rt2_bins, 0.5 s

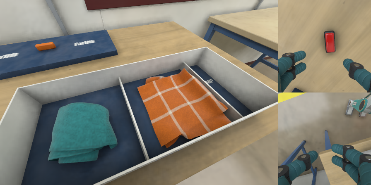R 259 -440 167, 0 1 -100, -17 98 1, 24, tips 0 -21 145, 12 20 147, -12 20 146. L 244 746 94, 0 -1 -100, 53 85 -1, 65, tips 0 42 146, 12 -41 147, -12 -41 146. Base. Head 5 52. Camera 183 6 230, 62 5 -78, 8 -100 0

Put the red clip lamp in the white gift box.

0 128 128 128 128 128 128 207 128 128 128 128 128 128 128 128 128 125 141 127 128 128 137 122 128 128 128 128 128 128 128 128 128 128 128 128 128 128
